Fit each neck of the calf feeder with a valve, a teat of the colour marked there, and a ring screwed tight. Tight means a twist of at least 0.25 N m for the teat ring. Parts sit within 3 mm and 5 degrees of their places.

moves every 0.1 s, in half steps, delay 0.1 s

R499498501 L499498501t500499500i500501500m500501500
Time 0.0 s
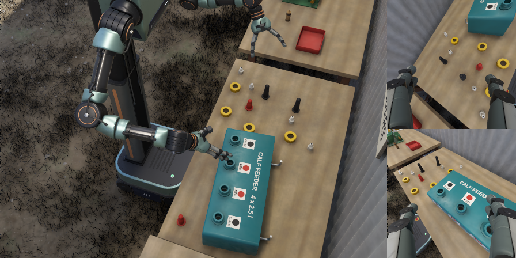C554 R514845485564566538549504413126t500425646i512574647m488574647e401793485 L578843612532579447406531490126t500575645i512426647m488426647e490816676

R497498503499504501500 L495506507501498501500t500491500i500509500m500509500
R496498504497508503500 L491518514504494507500t500488500i500512500m500512500
R490498506494516505500 L482538524508488515500t500489500i500511500m500511500
R487496509492524509500 L473558535510484520500t500492500i500511500m500511500
R482496513491530511500 L468568542514480522500t500494500i500511500m500511500
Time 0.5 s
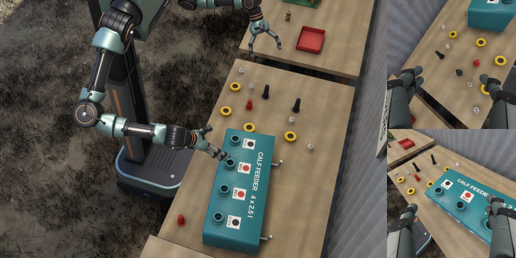C554 R513845485565570531540503409126t500425646i512574647m488574647e399792484 L576849616529583452404525485107t500562646i512439647m488439647e489817677

R479498513488532511500 L468574545516476524500t500494500i500511500m500511500
R478498514487534509500 L466578546517476525500t500494500i500511500m500511500
R478498514488536508500 L466578546518476524500t500493500i500511500m500511500
R476500516488536508500 L468576545519474521500t500492500i500511500m500511500
R474500516487536506500 L468576545519474521500t500492500i500511500m500511500
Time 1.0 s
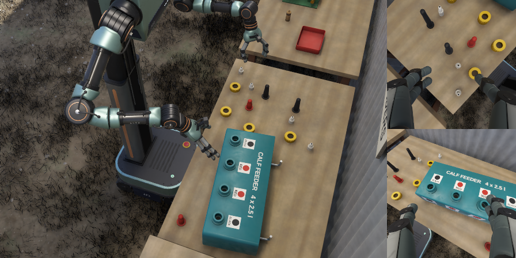C554 R508845488564577502510495401126t500425646i512574647m488574647e392789486 L567871628517594471406507466080t500553646i512456647m488456647e484818675

R471500515487536504500 L468574545520474520500t500491500i500512500m500512500
R469500517487536504500 L466576546520474517500t500491500i500511500m500511500
R469500517487534504500 L468574545520474517500t500491500i500505500m500505500
R471500515489532502500 L471570542520476514500t500489500i500504500m500504500
R475502514490526501500 L477558534518480511500t500489500
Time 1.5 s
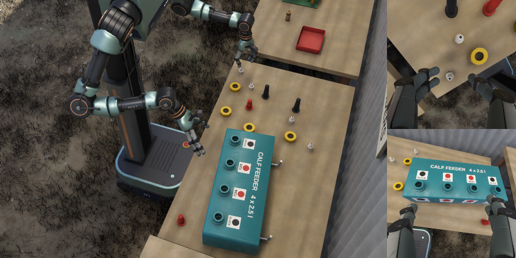C554 R500845492557578473478483404126t500425646i512574647m488574647e388803506 L558892641505600492417499444053t500539646i512470647m488470647e481820671

R482502510492518500500 L483540523512486508500t500491498i500509498m500509498
R488500505 L489520512507492505500t500496500i500501500m500501500
L494506505t500498500i500499500m500499500
R496498498500500500500
hold
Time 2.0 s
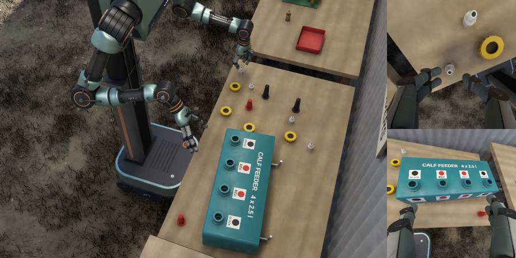C554 R497846493553576463467479408126t500425646i512574647m488574647e387810524 L555900645500600500422500437040t500529646i512473647m488473647e482820668

hold
hold
hold
R497498503 L497498503
hold
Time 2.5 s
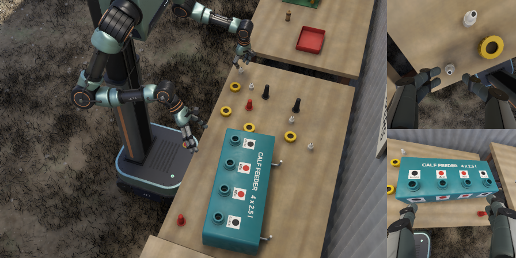C554 R497846493553576463467479408126t500425646i512574647m488574647e387810523 L555900645500600500422500437040t500529646i512472647m488472647e482821668

hold
Lt500499500i500501500m500501500
R499498501 L497508503t500495500i500505500m500505500
L497518505t500495500
L497526505t500495500i500505500m500505500
L497530503t500495500i500505500m500505500
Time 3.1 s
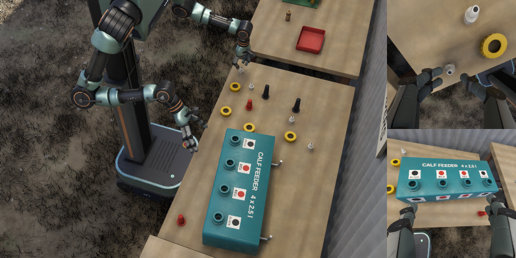C554 R497846493553576463467479408126t500425646i512574647m488574647e387810524 L554903646500600500422500437032t500524646i512476647m488476647e482820668

L499528501t500495500i500505500m500505500
L500522500500500497500t500495500i500505500m500505500
L499512499t500495500i500505500m500505500
Lt500495500i500505500m500505500
Lt500495500i500505500m500505500
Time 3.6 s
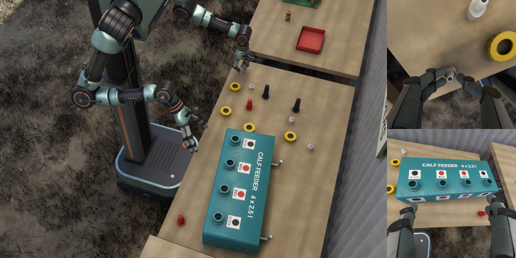C554 R497846493553576463467479408126t500425646i512574647m488574647e387810524 L554909646501600500422501437017t500517646i512483647m488483647e483821666

Lt500495500i500505500m500505500
Lt500495500i500505500m500505500
Lt500495500i500505500m500505500
Lt500499500i500501500m500501500
Lt500495497i500503498m500504498
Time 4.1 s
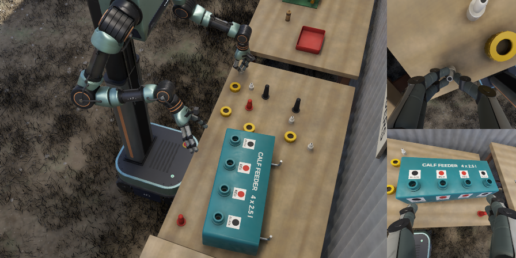C554 R497846493553576463467479408126t500425646i512574647m488574647e387810524 L554909646501600500422501437007t500512646i512489647m488488647e483821666

Lt500491496i500506497m500507497
Lt500489494i500508496m500509496
L499496501t500490495i500507497
L499482501m500509496
L501464499
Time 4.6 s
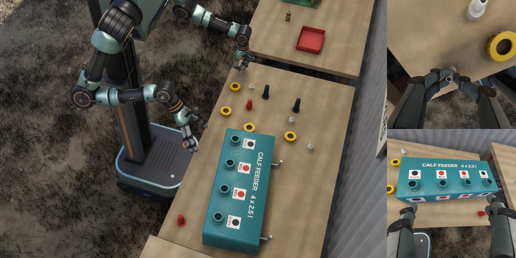C554 R497846493553576463467479408126t500425646i512574647m488574647e387810524 L554908646501600500422501437004t500510645i512490646m488489647e483821666

L515446487
L530432473
L545428460
L554428452
L558430451501500501500
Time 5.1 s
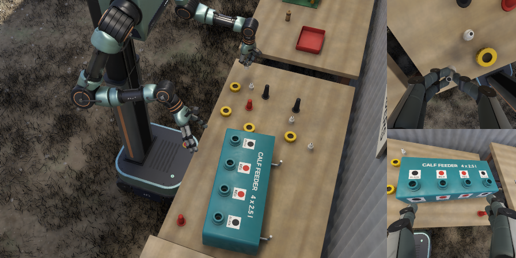C554 R497846493553576463467479408126t500425646i512574647m488574647e387810524 L562892639501600500422501437004t500510645i512490646m488489646e486820665

L560430450
L558428448
L555428451501500499500
L555428451
L557430449
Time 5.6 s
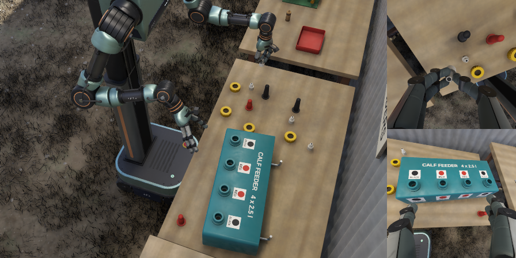C554 R497846493553576463467479408126t500425646i512574647m488574647e387810524 L578873626501600501422501437004t500510645i512490646m488489646e501816652

L554434452
L549440459
L537454470501498499500
L522468480
L508484491500500500500
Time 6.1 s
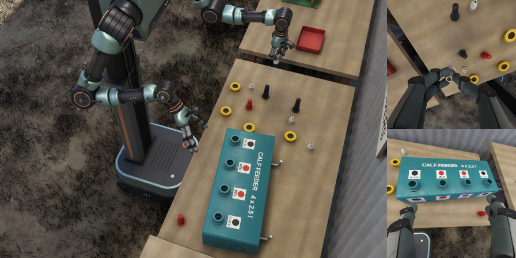C554 R497846493553577464467479408126t500425646i512574647m488574647e387810524 L591858614501600502423502436004t500510645i512490646m488489646e515807640

hold
hold
hold
hold
B500496494
B501488483
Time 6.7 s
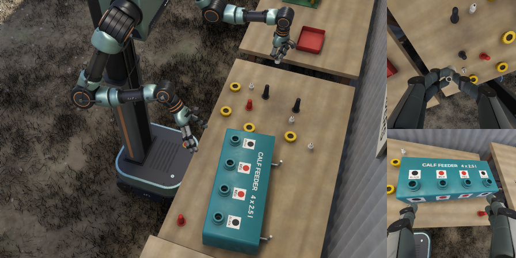C554 R497846493553576463467479408126t500425646i512574647m488574647e387810524 L592857614501600502423502436004t500510645i512490646m488489646e517806639

B501480471
B501472459
B501464448
B501459440
B500454433
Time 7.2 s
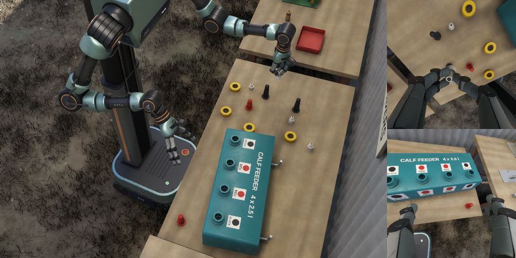C554 R479846475548576457456479413126t500425646i512574647m488574647e373810518 L589857583501600502416502446004t500510645i512490646m488489646e516806617

B500451429
B500448424
B500449425
B499450425
B499450426
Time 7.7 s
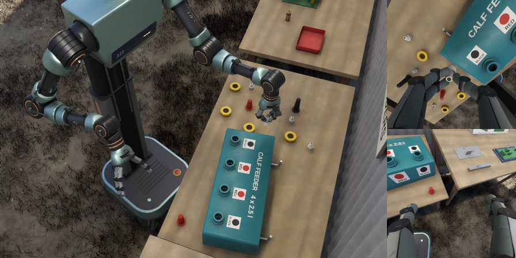C554 R431846442535577446434479428126t500425646i512574647m488574647e341810513 L565857516502600502404502471004t500510645i512490646m488489646e506806569

B500454433
B501458439
B501464446
B501472458
B501479468
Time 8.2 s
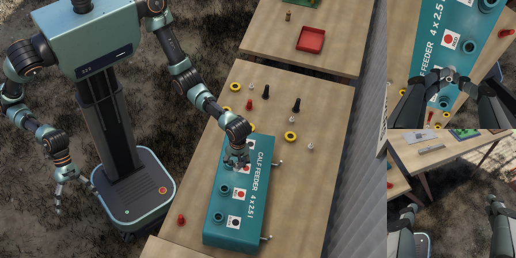C554 R381846425521577439418479446126t500425646i512574647m488574647e312810516 L529857464502600501400502496004t500510645i512490646m488489646e485806530

Lt500491497m500510496 B500487481
B500495491
hold
hold
hold
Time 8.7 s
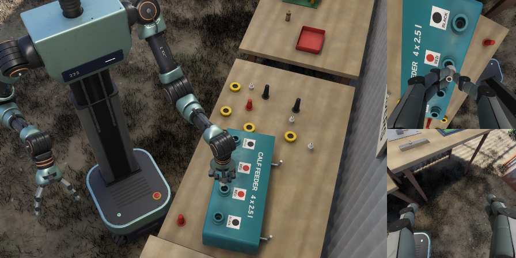C554 R367846423516576438415479452126t500425646i512574647m488574647e305810519 L518857452502600501400502503004t500510645i512490646m488489646e478806520

Lt500492496i500505498m500509496
Lt500494497i500504499m500507497
hold
hold
hold
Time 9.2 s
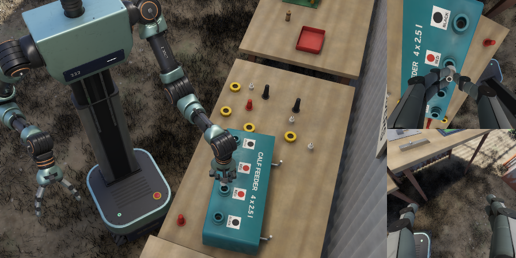C554 R367846423516577438415479452126t500425646i512574647m488574647e305810518 L518857452502600501400502502004t500511645i512490646m488489646e478806520

hold
L503508506
L504518507500498500500
L508532512
L512538513500498500500
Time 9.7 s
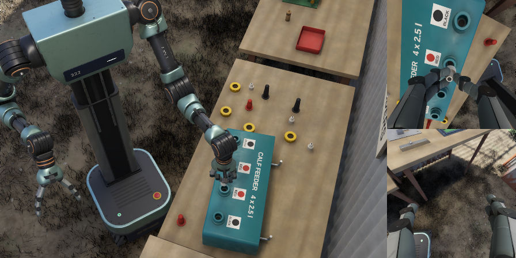C554 R368846423516576438415479452126t500425646i512574647m488574647e305810518 L519859452502600501400502502004t500511645i512490646m488489646e478806521

L511534512
L507522507497498500500
L504510504
hold
hold
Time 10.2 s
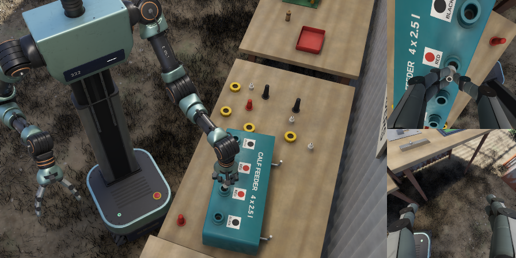C554 R368846423516576438415479452126t500425646i512574647m488574647e305810518 L522867455502600500400502500004t500511645i512490646m488489646e480807523

hold
hold
L493504498500500497500
L488512495500500494500
L489518497
L494518500
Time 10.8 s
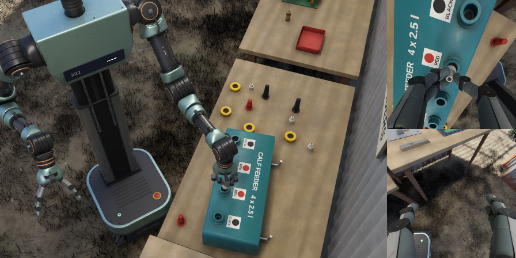C554 R368846423516576438415479452126t500425646i512574647m488574647e305810518 L521868454504600500400504500004t500511645i512490646m488489646e478807522

L499518501
L500520503
L500522503
L500520503
L500510503
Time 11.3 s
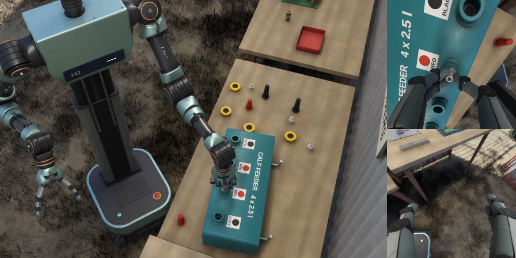C554 R368846423516576438415479452126t500425646i512574647m488574647e305810518 L520874454504600501400504500004t500511645i512490646m488489646e478807522

hold
hold
Lt500497499i500502499m500504499
L499498501500502500500t500501500i500501500m500501500
Lt500501500i500498500m500498500
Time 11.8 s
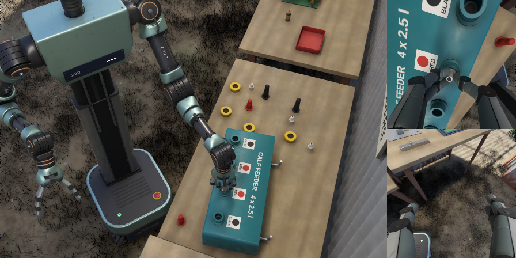C554 R368846423516576438415479452126t500425646i512574647m488574647e305810518 L520876454504600501400504500005t500511645i512490646m488489647e478807522

L500496500t500502500i500497500m500497500
L500486503t500503500i500495500m500496500
L500478503t500508500i500491500m500492500
L500474503t500508500i500492500
L500474503t500506500
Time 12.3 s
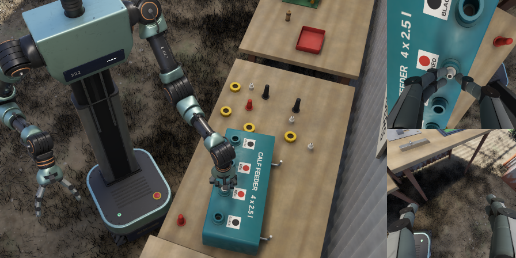C554 R368846423516576438415479452126t500425646i512574647m488574647e305810518 L520873453504600501400504501018t500518646i512483646m488483647e478807522

hold
L500494503
hold
hold
R493486498501502501500t500504500i500496500m500496500 L494498505496498498500
R486470494503504503500t500512500i500488500m500488500 L491496511492496497500
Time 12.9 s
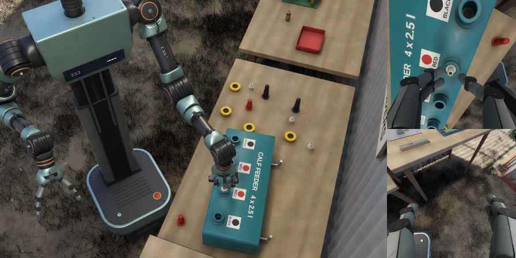C554 R368846423516576438415479452126t500425646i512574647m488574647e305810518 L520870454504600501400504501026t500522646i512479646m488479647e478807522

R478450487504508504500i500489500m500489500 L483492517488490495500
R471436483505510506500t500510499i500490499m500490499 L479488521483486493500
R471432483507510507500t500507499i500490499m500490499 L471488528476484492500
R474438483505508509500t500506500i500489500m500489500 L470486532472480490500
R479454489503506506500t500506500i500488500m500488500 L468486536471478491500
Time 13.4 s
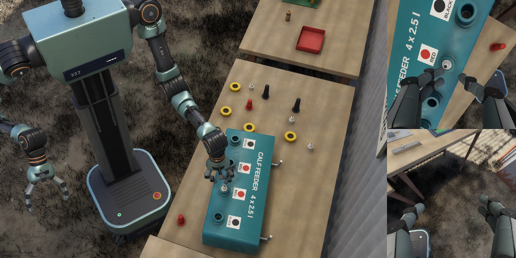C554 R362833419508580440413477457100t500440645i512558647m488558647e293802499 L515868458510599488401509490026t500522646i512479646m488479647e471816535

R488472495503504503500t500506500i500487500m500487500 L470486535471480494500
R494484500t500508500i500488500m500488500 L468486536469480495500
Rt500508500i500488500m500488500 L470486535469482495500
Rt500509500i500488500m500488500 L468486534469482495500
Rt500509500i500489500m500489500 L470486532468482497500
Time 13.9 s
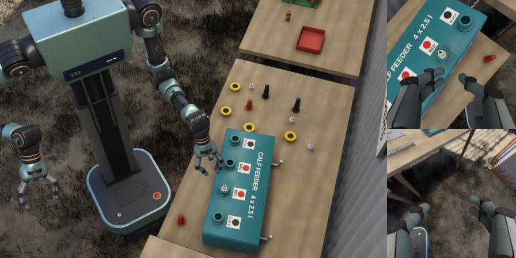C554 R359826417504581442412475459072t500450645i512539647m488539647e287793487 L507865466521591463406509469026t500522646i512479646m488479647e458823558

Rt500509500i500495500m500495500 L470488532469482498500
Rt500511500i500496500m500496500 L473488530472486498500
Rt500512500 L480490523479490500500
Rt500503499i500496499m500496499 L489494515487494501500
Rt500513497i500487497m500487497 L495498507494496500500
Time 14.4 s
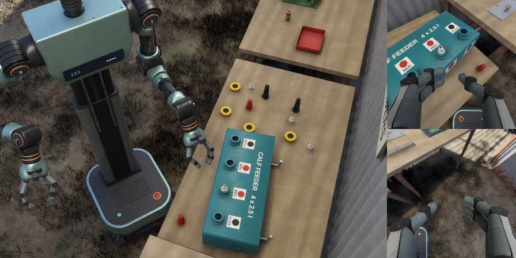C554 R358826417504581442412475459047t500466646i512529647m488529647e287793487 L500861473529578445411501454026t500522646i512479646m488479647e445822576

Rt500502500i500499500m500499500 L500500503497498500500
Rt500512498i500494499m500494499
Rt500498501i500506501m500506501
Ri500505501m500505501
L500498503
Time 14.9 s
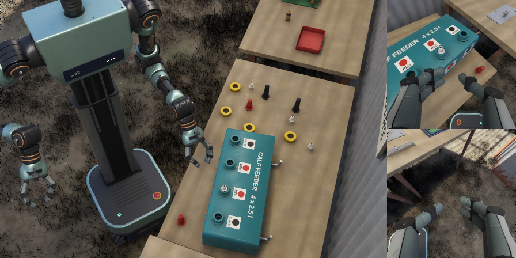C554 R359826417504581442412475459030t500476644i512523645m488523645e287793487 L499861474530576443412499452026t500522646i512479646m488479647e444821577

Rt500498501 B501500501
B502501506
B504502513
B507503519
B509504525
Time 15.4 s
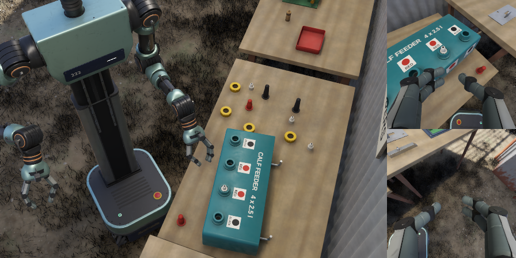C554 R361826416505581442413475457040t500471646i512528646m488528646e289793484 L501861476532576444413500451026t500522646i512479646m488479647e444821578

B511505532
B513506539
B516508545
B518509550
B519509554
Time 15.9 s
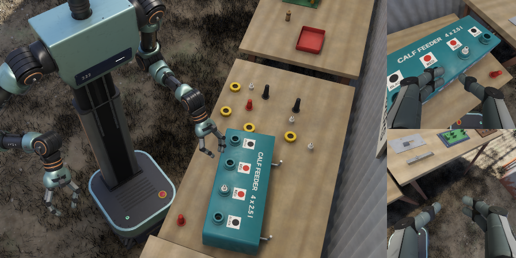C554 R385826409513581443419475446040t500471646i512528646m488528646e304793467 L515861487539576448420500440026t500522646i512479646m488479647e446821580

B520510561
B522511565
B523512569
B524512571
B525513574
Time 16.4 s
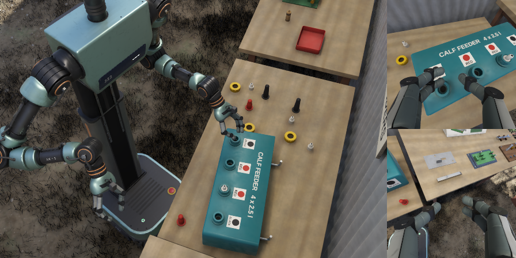C554 R429826405526581448434475429040t500471646i512528646m488528646e336793443 L538861511550576459437500423026t500522646i512479646m488479647e448821586

B527514578
B528515581
B528515582
B528515584
B528515584
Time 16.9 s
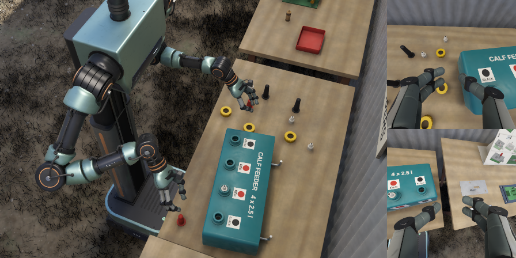C554 R484826415540581458458475413040t500471646i512528646m488528646e385793424 L557861548560576475462499407026t500522646i512479646m488479647e449821593

B528514583
B528514582
B528515584
B526515579
B526514579
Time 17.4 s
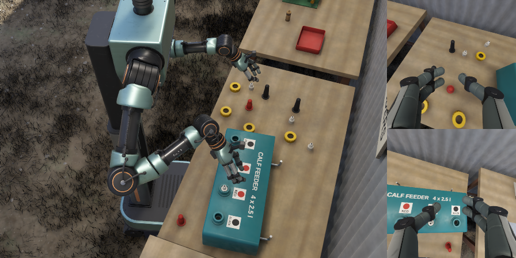C554 R537826443551581472488475404040t500471646i512528646m488528646e440793420 L564861592564576495493499400026t500522646i512479646m488479647e447821601

B527513578
B526513574
B524512569
B522512566
B521511562
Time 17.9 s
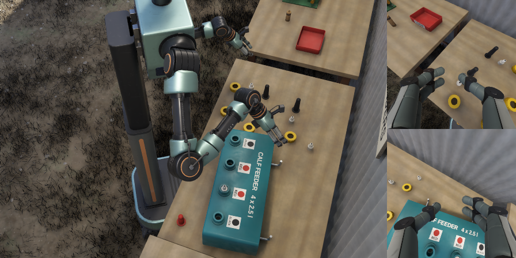C554 R575826481557581488516475404040t500471646i512528646m488528646e488793431 L559861632563576514522499402026t500522646i512479646m488479647e444821607

B519510558
B518508553
B516507547
B514507541
B512506535
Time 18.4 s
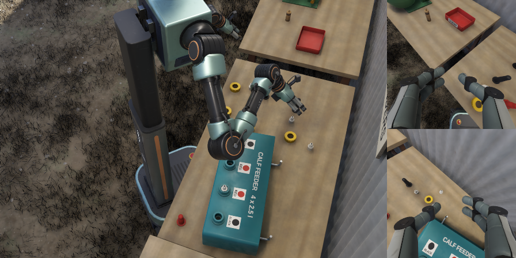C554 R595826516559581500536475410040t500471646i512528646m488528646e521793448 L547861660559576527542499409026t500522646i512479646m488479647e440821611

B510505529
B508503522
B506502516
B503501509
hold
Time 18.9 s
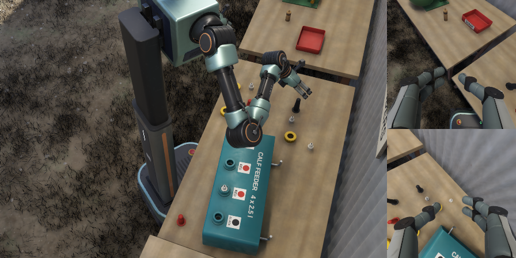C554 R602826534558581506545475414040t500471646i512528646m488528646e535793459 L539861672556576533551499414026t500522646i512479646m488479647e438821612

hold
hold
hold
hold
R500506506500500503500
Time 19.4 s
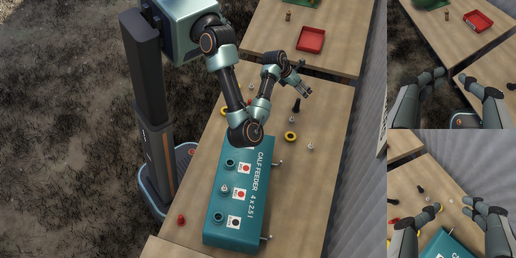C554 R602826534558581507545475414040t500471646i512528646m488528646e536793460 L539861672555576533552499414026t500522646i512479646m488479647e438821612

R501518507500502506500
R502540514501504510500
R506560524502504514500
R508578533500506518500
R508592539502508523500
